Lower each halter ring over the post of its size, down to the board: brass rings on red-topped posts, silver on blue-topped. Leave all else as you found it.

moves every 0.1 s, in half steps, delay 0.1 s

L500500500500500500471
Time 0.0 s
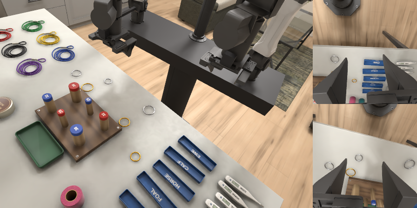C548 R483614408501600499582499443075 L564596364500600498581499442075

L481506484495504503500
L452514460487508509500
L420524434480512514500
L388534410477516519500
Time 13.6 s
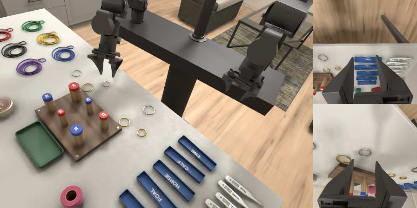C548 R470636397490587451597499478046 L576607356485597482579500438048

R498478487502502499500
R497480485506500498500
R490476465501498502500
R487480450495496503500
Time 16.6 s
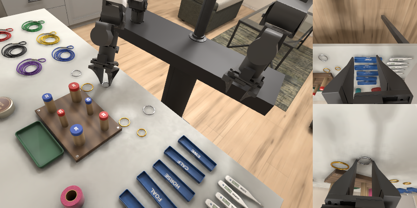C548 R470644392489586451598500478032 L576607356485597482579500438048

R486404434510520500500
R485396415507522503500
R486404414507522503500
R491422421513522501500
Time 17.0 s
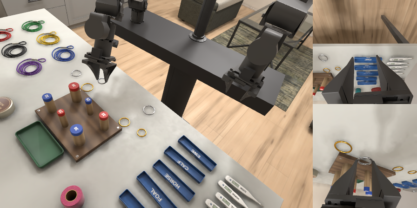C548 R466628380485585450596500471032 L576607356485597482579500438048

R493446420514520500500
R492464413514520500500
R491486406508518501500
R491510411506514501500
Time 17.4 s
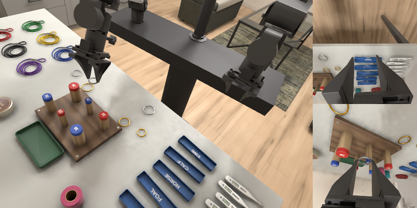C548 R464614363480583449593500464032 L576607356485597482579500438048

R492530430501510502500
R493540449498506501500
R495540469
hold
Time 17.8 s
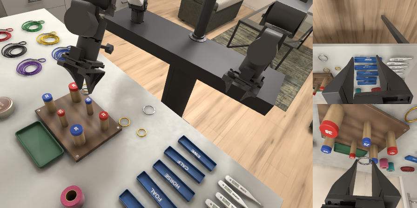C548 R462615351477582447592500460032 L576607356485597482579501438048

R499514484498502501500
hold
hold
hold
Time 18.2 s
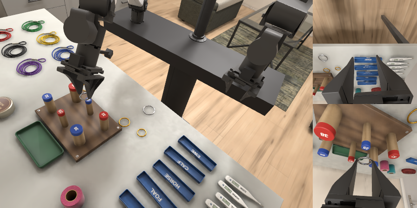C548 R462617350477582447592500460032 L576607356485597482579501438048

R506508505505500497500
R514508517510498493500
R515508521511496492500
R515508521
R513506515
hold
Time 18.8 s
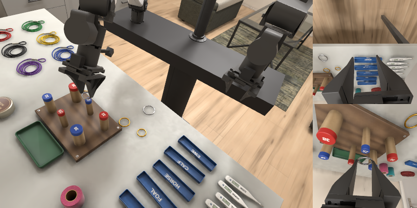C548 R463618352479584450592500461032 L576607356485597482579501438048

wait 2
R500526500504506499500
R494550495506512501500
R492562496
R493572497507512500500 L507500510
R493572497509512499500
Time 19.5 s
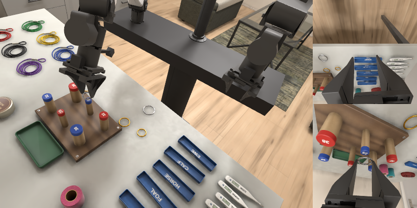C548 R463620352479585452591500459032 L576607356485597482579501438048

R496564498
R496564498506510498500
R497566495504510499500
R495578493504510499500
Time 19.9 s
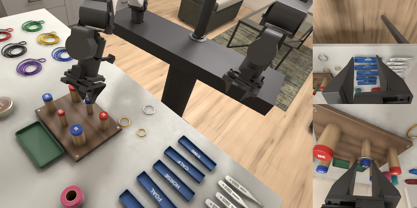C548 R463627353478587456590500456032 L576607356485597482579501438048

R495590493504508499500
R495594496506508498500
R497590500506506498500
R498574501506506498500
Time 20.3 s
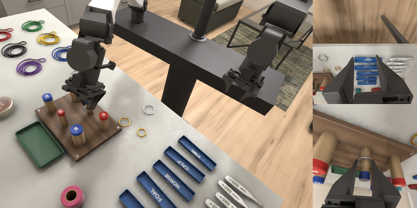C548 R462636353478588458589501454032 L576607356485597482579501438048

R498558501
R497546500503504500500
R497542500503504500500
R497544502
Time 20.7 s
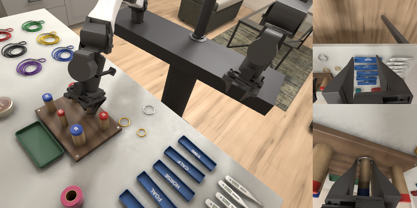C548 R462640353478589459589501454032 L576607356485597482579501438048

R498546504
R498548504
hold
hold
hold
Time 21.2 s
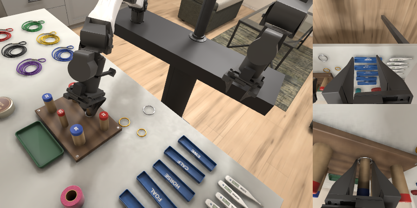C548 R462640352478588459589500454032 L576607356485597482579501438048

R500500500500500500500
hold
hold
hold
R500500500
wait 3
R500500500500500500510
R500500500500500500507
hold
hold
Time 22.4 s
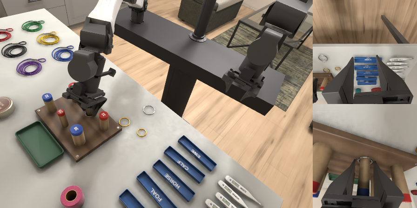C548 R462640352478588458589500454039 L576607356485597482579501438048

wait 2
R498476497498498501500
R499446496492492503500
R503402505488488504500
R509356516486486505514
R518310512481494508500
R529290492474508511500
R554348469475518510500
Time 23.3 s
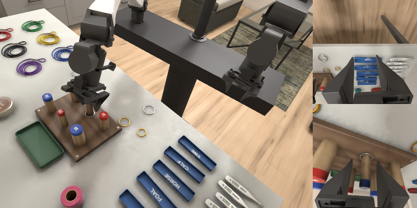C548 R463628354478587456590500456053 L576607356485597482579501438048

R589434452479524508500
R625498442475524506500
R644544448472520505500
R627590465477516506500
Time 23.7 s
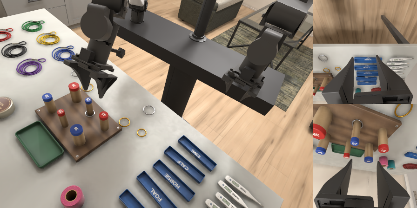C548 R474612348471579446587498451053 L576607356485597482579501438048

R592628489490512507500
R553638509502510506500
R526634513506508505500
R504616512508508504500
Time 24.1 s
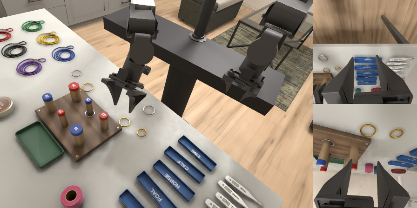C548 R491627347470577444587498450053 L576607356485597482579501438048

R499594516
hold
hold
hold
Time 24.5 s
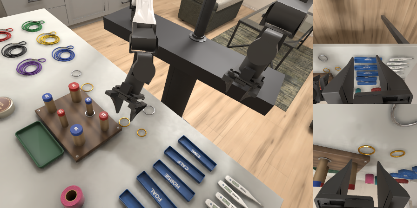C548 R492638349468579448586501449053 L576607356485597482579501438048

R499536496496504501500
R501550494493504497500
R500562497
R501566504500504497500
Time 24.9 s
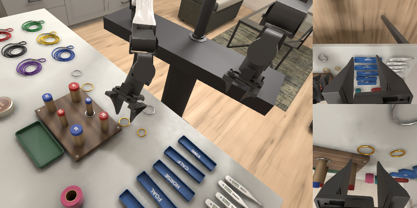C548 R492638348468578446586500449053 L576607356485597482579501438048

R501562504
R501556504
R500552507
R501548509
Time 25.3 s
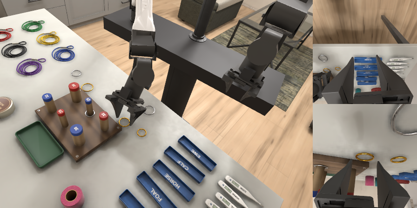C548 R492643348468578446585499448053 L576607356485597482579501438048

R502546510504502499500
R502548513
R500548514
hold
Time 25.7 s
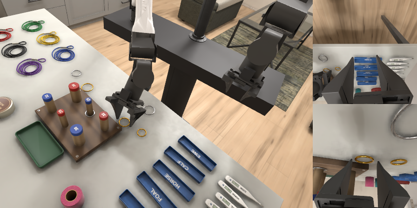C548 R492643347468577445585498448053 L576607356485597482579501438048

R500546514507502500480
hold
R502546513506500498500
hold
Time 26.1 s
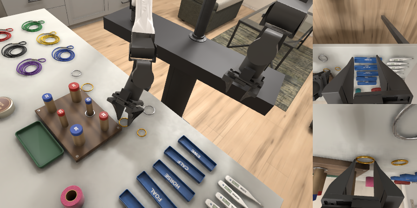C548 R492643347467577445585499448039 L576607356485597482579501438048

hold
hold
R503546515508500497490
hold
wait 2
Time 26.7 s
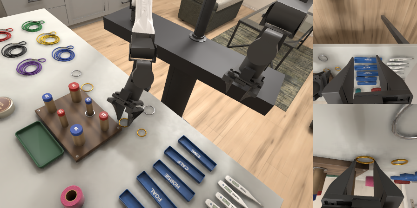C548 R491643347467577445585498448038 L576607356485597482579501438048

hold
R501496509504496499500
R498446504502492499500
R495398503503484500500
R491350501501476502500
R487308495497468502500
R477286477488466501500
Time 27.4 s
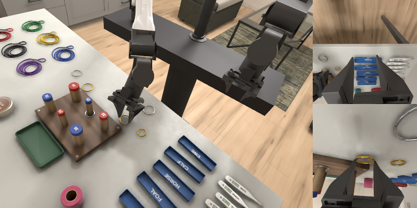C548 R491637350471580447588502453038 L576607356485597482579501438048

R456322465488464501500
R435386460494466502500
R421446453495472503500
R418492452493480505500
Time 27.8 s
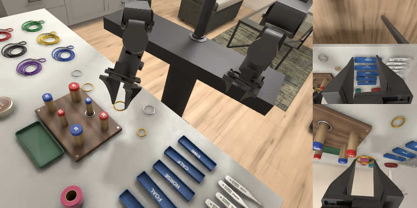C548 R484613342477573436594498465038 L576607356485597482579501438048

R437532459
R463560472502490503500
R489558481
R499538484500494500500
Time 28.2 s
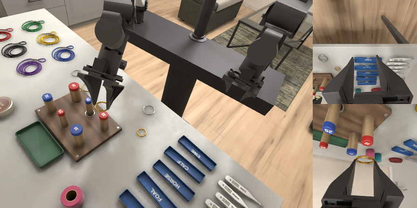C548 R476616338478573435595500468038 L576607356485597482579501438048

hold
hold
hold
hold
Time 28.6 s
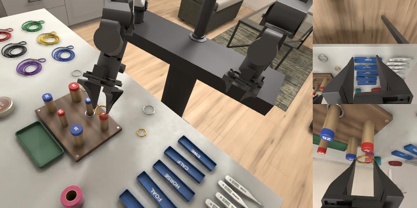C548 R476617338479573434595499469038 L576607356485597482579501438048

R508530501506494498500
R515552514515490497500
R514564517519490496500
R511574519521492495500
R508578519520498493500
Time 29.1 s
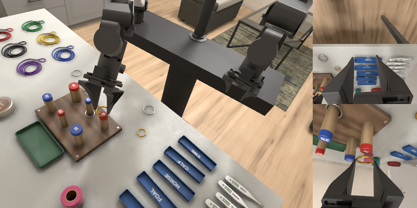C548 R477620338481575436596499471038 L576607356485597482579501438048

R508572514514502492500
R507562500505504494500
R504570492503506493500
R499588488503508498500
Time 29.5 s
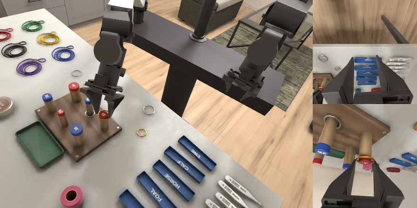C548 R477625339482577438595498470038 L576607356485597482579501438048

R493602490504510499500
R491604494506510501500
R490590497506508501500
R490566497
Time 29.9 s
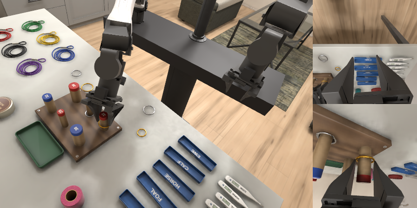C548 R477637339481579442595499468038 L576607356485597482579501438048

R492546496
R494534495
R496536498501506502500
R495540503
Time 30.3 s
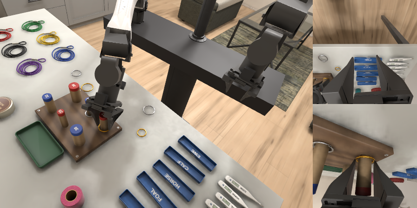C548 R476638338480578441594499467038 L576607356485597482579501438048

R495544506
R495544506
hold
hold
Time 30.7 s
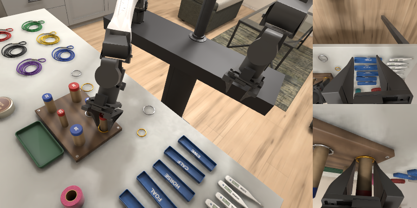C548 R476640338480578441594499467038 L576607356485597482579501438048

R496536505503504500510
R496536505503504500508
hold
R497536507
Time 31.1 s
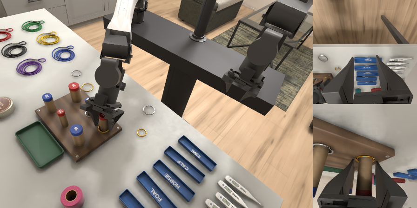C548 R476639338479578441594499466046 L576607356485597482579501438048

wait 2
R497490507501500502500
R497442507498498504500
R496400512496496505500
R498358514492496510513
R502312499479494512500
R512288482464492511500
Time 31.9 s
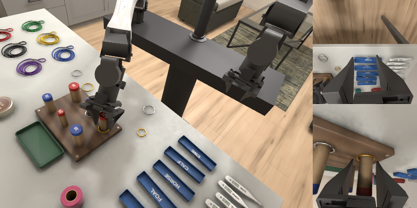C548 R476635339479578441594500467059 L577607356485597482579501438048

R549314493459484507500
R593366521461474503500
R625426547470466502500
R645470564477462502500
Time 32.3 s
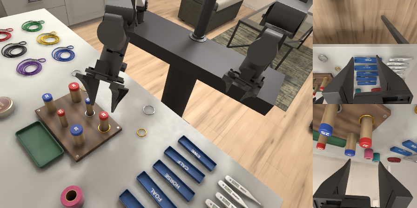C548 R480611340480567429596498472059 L577607356485597482579501438048

R647488563477462502500
R635490557471464501500
R620496550465466502500
R606506543462468502500
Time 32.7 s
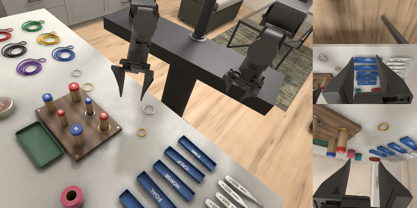C548 R501616353493566425599498489059 L577607356485597482579501438048

R582538538470472502500
R558570535480478502500
R536582531490484502500
R520580525497490502500
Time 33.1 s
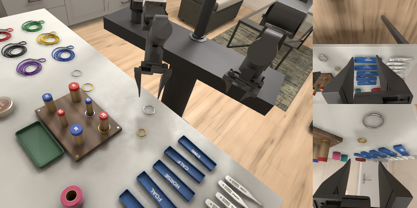C548 R512626362501561421600499501059 L577607356485597482579501438048

R512564514500492503500
hold
hold
hold
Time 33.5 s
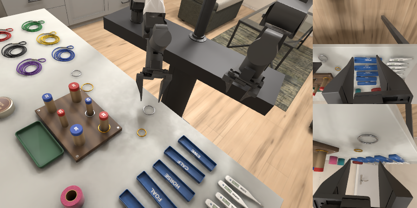C548 R513633364502561421600500503059 L577607356485597482579501438048

hold
R508536501499494498500
R508554497497492500500
R507572500499492498500
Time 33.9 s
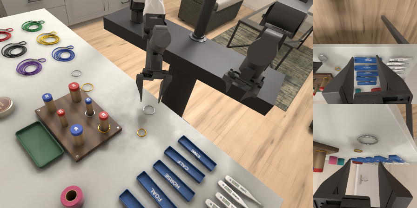C548 R514632363503559420600499503059 L577607356485597482579501438048

R506584508503492500500
R503578515
R502558513
R503540508501496502500
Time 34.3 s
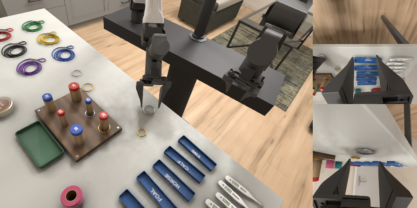C548 R514641364504560420600499505059 L577607356485597482579501438048

R503530505500496500500
R503530508
R501536512503496500500
hold
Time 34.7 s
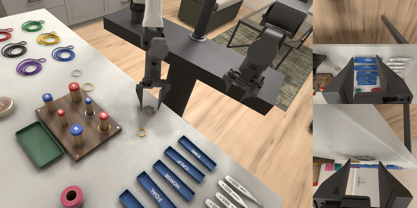C548 R514642363505559420600499505059 L577607356485597482579501438048

hold
hold
R500530514506496501479
hold
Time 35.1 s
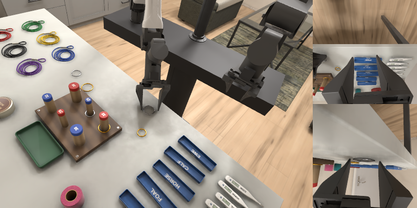C548 R514643363505559419600499506059 L577607356485597482579501438048

hold
hold
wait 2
R488488504504502502490
R475448493502508503500
